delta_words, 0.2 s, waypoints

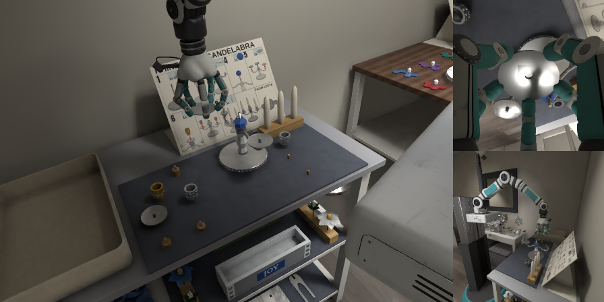R -102 379 731, 0 100 0, 86 0 51, 61, tips 0 -39 146, 37 -13 147, 23 32 147, -22 31 146, -37 -12 147. Base. Camera 1437, -6 59 81, 99 10 0

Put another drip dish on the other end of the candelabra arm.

R right 18 up 17 away 49 cw 3 close 15t500509497i488505496m493490496r507491496l513503496 B500500500
